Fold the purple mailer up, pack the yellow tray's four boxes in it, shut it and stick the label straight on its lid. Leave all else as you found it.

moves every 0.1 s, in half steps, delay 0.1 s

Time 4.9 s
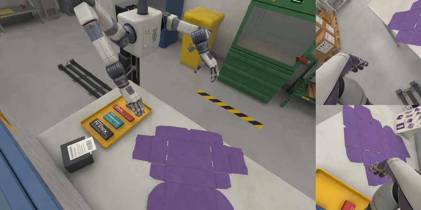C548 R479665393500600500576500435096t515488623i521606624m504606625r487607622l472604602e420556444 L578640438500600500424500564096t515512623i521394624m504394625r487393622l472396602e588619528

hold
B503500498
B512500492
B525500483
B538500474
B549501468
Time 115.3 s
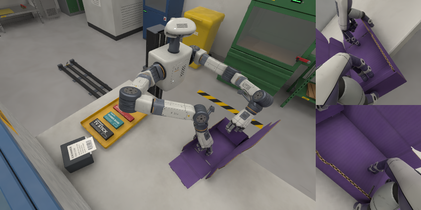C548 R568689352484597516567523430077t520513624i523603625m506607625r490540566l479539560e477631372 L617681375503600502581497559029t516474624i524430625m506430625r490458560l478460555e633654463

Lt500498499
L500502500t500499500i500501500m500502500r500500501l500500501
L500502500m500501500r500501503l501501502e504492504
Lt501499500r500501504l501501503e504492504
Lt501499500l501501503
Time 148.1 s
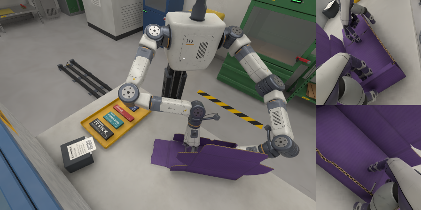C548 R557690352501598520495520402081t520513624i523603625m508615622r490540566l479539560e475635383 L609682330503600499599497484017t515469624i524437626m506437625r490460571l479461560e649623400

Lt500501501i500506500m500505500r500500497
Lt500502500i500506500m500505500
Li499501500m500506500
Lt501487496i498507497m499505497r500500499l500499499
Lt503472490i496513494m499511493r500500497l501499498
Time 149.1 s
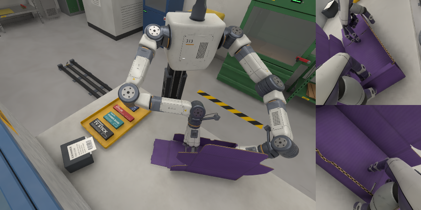C548 R557690352501598520495520402081t520513624i523603625m508615622r490540566l479539560e475635383 L609683330503600500599497483003t515464624i520446625m508446625r490460562l479461556e649624399

hold
Li496520490r500499497l501499498
L500502498
hold
L500504498t503464481i494519491m497517490r500499498l500499499
L500510498
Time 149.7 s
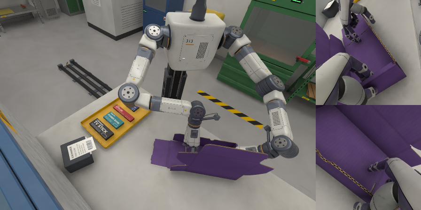C548 R557690352501598520495520402081t520513624i523603625m508615622r490540566l479539560e475635383 L609683330503600499599497484003t517464624i525446625m508446625r490459558l479460552e649623399

L500516498
L500524498
L502530498m500516491r500499499l500499499
L502536498
L502538498
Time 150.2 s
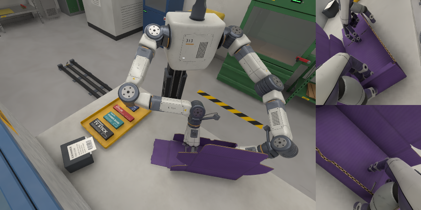C548 R557690352502598520495520402081t520513624i523603625m508616622r490540566l479539560e475635383 L608683330503600499599497484003t516465624i526447625m505446624r490458557l478458551e648624399

hold
L504536498
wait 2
L504536498t504465483i494516493m500513493r499499500
L504538498t503469486i494513494m500511494
Lt502472489i495512495m499510496
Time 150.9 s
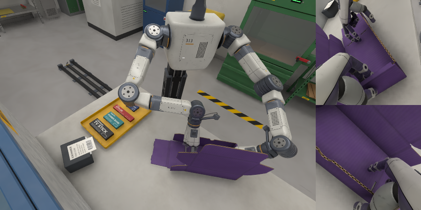C548 R557690353502598520495520402082t520514624i523603625m508617622r490540566l479539560e475635383 L608684330503600499599497484003t516466624i526448625m506448623r490458556l478458551e648624399

L504538498t501474490i496511495m498508497
L504534496t502476491m501508497
Lt502477492i497510496m501507497
L504534498t502478492
Li498509496
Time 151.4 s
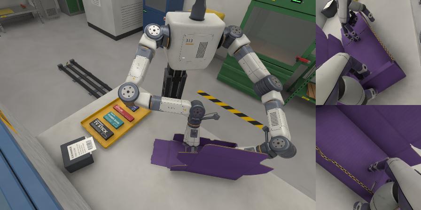C548 R557690353502598520495520402082t520514624i523603625m508617622r490540566l479539560e475635383 L608685330503600498599497483004t516466624i523448625m505448624r489457555l478458551e647625399

Lt501479492m500506497
Lt501479493
Lt501481494i498508497m500505498
L506534498t501483495i498506498m500504499r500500501
L506536498t501484495m500503499
Lt500485495i499505498
L506538498t500486496
L506540498m500502499
L506540498t500486496
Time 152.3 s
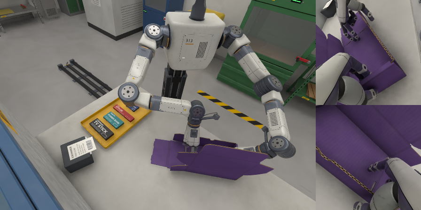C548 R557690353502598520495520402082t520514624i523603625m509617622r490540566l479539560e475635383 L608685330503600497598496483005t516468625i523448625m506448623r490457554l478458550e648625399

Lt500486496i499504499
hold
Lt500486496
hold
Lt500487497i499503499m500501500
L508540498t500489497i499502499
Lt500490497m500500501r500500503l500501501
Lr500500504
L508540498t499491498i500501500r500501505l501501502
L508542500
Lm500499500r500501506l501501502
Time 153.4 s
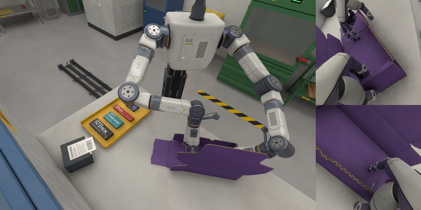C548 R557690353502598520495521402082t520514624i523603625m509618622r490540566l479539560e475635383 L608686329504600496598496483006t516469625i523448625m506448624r490457553l478459551e648625399

Lt499491498
Lr500501507l501500502
hold
Lt499492498l501500501
Lt499494499r500499505
Lt500498500i500501500r500500502
Lt500501500i500499500m500499500r500500501l500500499
Lt500502499i500496500m500496500
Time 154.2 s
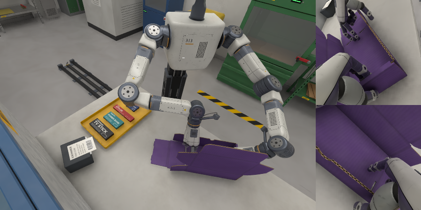C548 R556690353502598520495521402082t520514624i523603625m509617622r490540566l479539560e475635383 L607686329503600496598496483009t516471626i523448625m506447624r490458552l479460554e648625400

Lt500503499i500494500m500494500r500500502
Li500489500m500492501r500501508l501501502
Lt499500499m500493501r499500511l501502503
Lt499498499r499501517l501501505
hold
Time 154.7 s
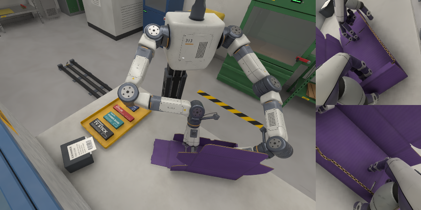C548 R556690353502598521495521402082t520514624i523603625m509617622r490540566l479539560e475635383 L607686329504600496598495483023t515475625i523437625m506437625r490458552l479461555e647626399

Lr500500520l500499503
L514536498t500499500r500499519l500500502
L514524498
L512508500t500498500
L510496498t500497500r499497516
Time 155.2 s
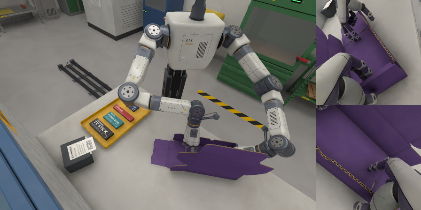C548 R556690353502598521495521402082t520514624i523603625m509618622r490540566l479539560e475635383 L608685329503600496598496483022t515473624i523436625m506436625r490459561l478461560e648625400

L506490498r499497515
L500494498r499497513
L498500498
Lr500501499
Lr501503491
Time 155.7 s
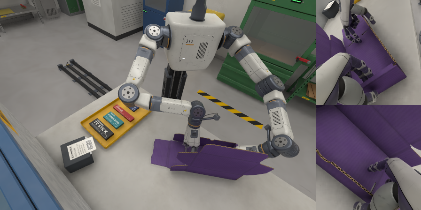C548 R557690352502598520495520402081t520514624i523603625m508615622r490540566l479539560e475635383 L609682330504600499599496484019t515471624i523436625m506436625r489456580l478461560e649624400

Lr501503489
hold
R498508504t495479500i501498500m498484503 L502504498t500496500i500504500m500505500r500501494
R498490504t495477499i501503499m498486504 L504508500
R500470500508500500500t496479498m498485504 L506508502500498500500t500496500i500505500m500505500
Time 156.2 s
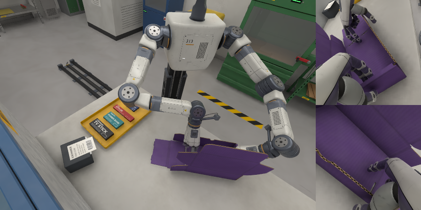C548 R557689352501598521495521402088t518502626i524602625m507609624r490540566l479539560e475635383 L609682330503600500599497484016t515469624i523438625m506439626r490459568l478461560e649624400

R502450494i500503499m499498501e500472486 Lt500496500i500505500m500505500
R502436492502498500500m500504500e502464482 Lt500496500i500505500m500505500
R502428488502496500500m500506499 Lt500496500i500505500m500503500
R502432484502496500500 Lt500494498i500503499m500504498r500500499
R502440484500496500500 Lt502479492i498509496m499510494r500500497l501499498
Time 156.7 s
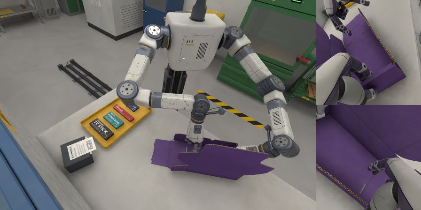C548 R557674350501597524497524403096t516488623i524605624m506605626r490540566l479539560e475628379 L609682330503600499599497484007t515466625i524444626m507443626r490460566l478461560e650624400

R500462490 Lt504466483i497515492m498516490
R500482496 Lt505464481i496517492m498518490r500500497l501500497
Lt505464481i496518492r500500497l501500498
Lm501518490r500500497l500500498
Lr500500497l500500498
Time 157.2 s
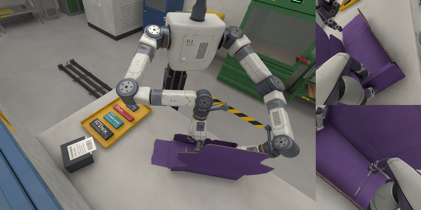C548 R557667349501597524498524403096t516488623i524606624m506606625r490540566l479539560e476624378 L610682330503600500599497484003t514463624i518445625m506445625r490460562l479460556e650624400

Li502518492r500500497l500500498
hold
R502502502 L500498500i503518491r500499497l500499498
hold
hold
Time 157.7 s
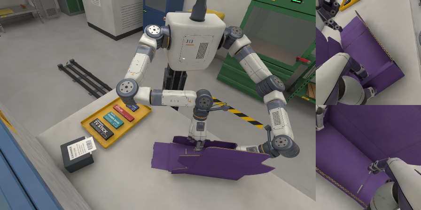C548 R557668349501597524498524403096t516488623i524606624m506606625r490540566l479539560e476624378 L609682330503600500599497484003t515463624i518445625m506445625r490459558l478460553e650624400

L502500502t504465481r500499498l500499498
hold
hold
R502500500500498500500 L502500500t503465481r499498499 B500500499
R506500500 L506500502 B500500497
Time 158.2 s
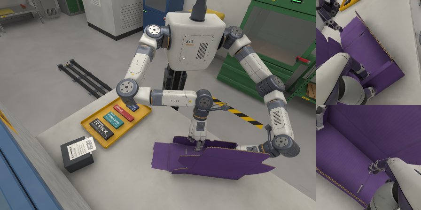C548 R557668349501597524498524403096t516488623i524606624m506606625r490540566l479539560e476624378 L610682330503600499599497484003t515463624i518445624m506445625r490458556l478459551e650624400

R510500500500498500500 L512500504500498500500 B500500495
R514500502500498500500 L516502506500496500500 B500500493
R518500502500496500500 L520500508500496500500 B500500491
R520500502500494500500 L524500510500496500500e524494512 B500500489
R524500500500494500500 L526500510500494500500 B500500487
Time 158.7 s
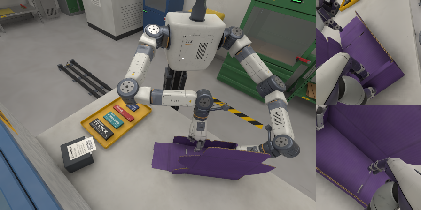C548 R557667349500597524498524403096t516488623i524606624m506606625r490540566l479539560e476624379 L610682330503600500599497484003t515463624i518445624m506445625r490457556l478458551e652625400

R528502502500494500500 L530500512500494500500t502465481i501519491 B500500485
R530502502500494500500 L534500514500494500500 B500500484
R532500502500494500500 L538500515500492500500t501465481i499517492 B500500483
R536500502500492500500e530492490 L540500517500492500500i494511496 B500500481
R540500503500490500500 L542500519500492500500 B500500479
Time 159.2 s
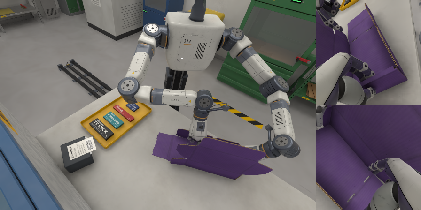C548 R558668349500597524498524403096t516488623i524606624m506606625r490540566l479539560e477625381 L610682330503600499599497485003t513463624i524446624m506444625r490457556l478458551e655624399

R540500501500492500500 L546500517500492500500t505465481i498514494m499519489 B500500478
R542500501500492500500 L548500517500490500500 B500500477
R544500501500490500500 L548500519500490500500 B500500477
R544500503500490500500 L550500521500490500500i496512494 B500500477
R544500503500490500500 L552500521500490498500 B500500476
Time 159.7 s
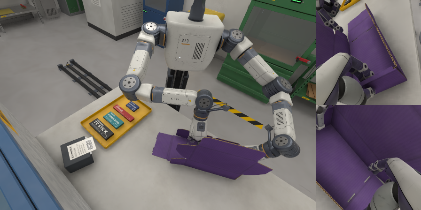C548 R558668349500597524499524403096t516488623i524606624m506606625r490540566l479539560e478624385 L610682330503600499599497485003t513463623i526446625m505444625r490457556l478458551e659625398

R546500503500490500500 L552500521500490498500e538492529 B500500475
R546500503500490500500 L550500519500490500500t506465481e538488529 B500500475
R546500503500490498500 L550500519500490500500 B500500476
R544500501498490498500 L550500521500492500500 B500500477
R544500501498492500500 L550500521500490500500 B500500477
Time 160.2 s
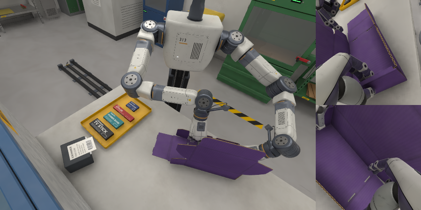C548 R558668349500597525499525403096t516488623i524606624m506606625r490540566l479539560e479623389 L610682330504600499599496485003t513463623i525446624m505444625r490457556l478458551e662623397

R542500503500492500500 L548500519500490500500t506465481i495513494 B500500477
R540500503500492500500 L546500517500492500500 B500500478
R538500501500490500500 L542500517500492500500 B500500479
R536500502500492500500 L540500515500492500500t507465481i497515493 B500500481
R532500502500494500500e526492494 L538500515500492500500 B500500482
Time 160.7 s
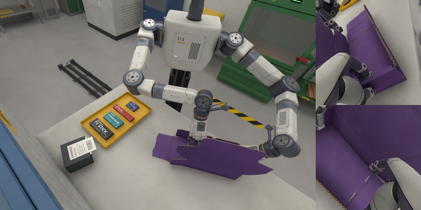C548 R558668349500597524499524403096t516488623i524606624m506606625r490540566l479539560e481623394 L610682330503600499599497484003t513463623i523445625m505444625r490457556l478458551e664621396

R530500502500494500500e522490494 L534500514500492500500 B500500483
R528500502500494500500 L530500512500494498500 B500500485
R524500502500494500500 L528500512500494498500 B500500487
R520500502500494500500 L524500508 B500500489
R518500500 L520500508500496500500 B500500491
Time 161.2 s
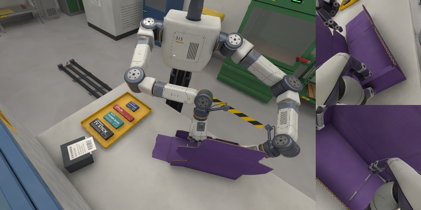C548 R557668349500597524499524403096t516488623i524606624m506606625r490540566l479539560e482622397 L610682330504600499599496484003t513463623i522445625m505444625r490457556l478458551e665619395

R514500500500498500500 L516500506 B500500492
R510500500 L512500504500498500500 B500500494
R506500500500498500500 L506500502500498500500
B500500499
hold
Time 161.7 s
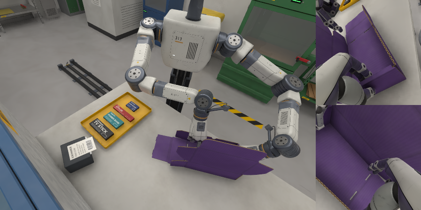C548 R558668349500597525498525403096t516488623i524606624m506606625r490540566l479539560e483622398 L610682330503600499599497484003t513463623i522445625m505444625r490457556l478458551e665618395

R500500500 L500500500
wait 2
R492504526500498498500e474498504 L500502500500504500500t508465481i498516493
R483510554498496494500e448508513 L500504500500508500500
R465520570496494486500e420528527 L500504500500508500500
R445530571494492480500e399542545 L500506502500508500500
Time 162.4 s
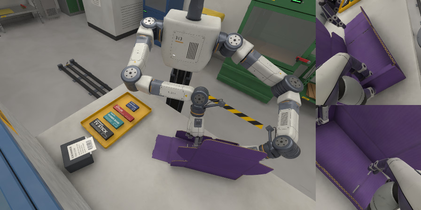C548 R555669356503597523501523403096t516488623i524606624m506606625r490540566l479539560e478622399 L610683330503600499598497481003t514463623i523445625m505444625r490457556l478458551e665618394

R422538535494488476500e385542562 L500508502500508498500
R408544495494486474500e385534574 L500510502500510498500
R400546469494486472500e395526577 L500512502500510500500
R399546459492486472500e409520575 L502514502502510500500
R409540445492486474500e437510557 L502516502502508498500
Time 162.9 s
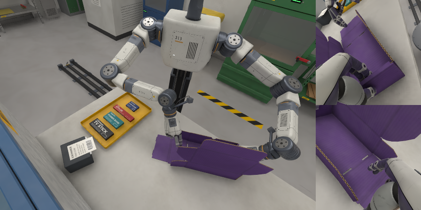C548 R534680359522596518517515402096t516488623i524606624m506606625r490540566l479539560e449632415 L610683330503600498596497473003t515463624i523445625m505445625r490457556l478458551e663619393

R417538429494488478500 L502518502502510498500
R433528413494492484500 L502520502502510498500
R447520405496496488500 L504522504502510500500
R465512416496498492500 L504524504500508500500i497517492m500516491
R475510436498498494500 L504526504502508498500
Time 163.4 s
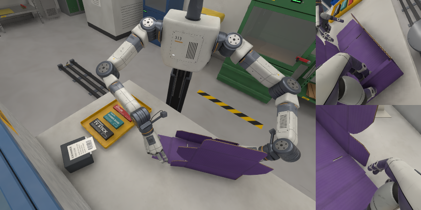C548 R517687341536592516526507404096t516488623i524606624m506606625r490540566l479539560e442633422 L610683330503600498594497466003t515464624i523445625m505446624r490457556l478458551e661620391

R488506464 L504526504502506498500
hold
R502502496
hold
hold
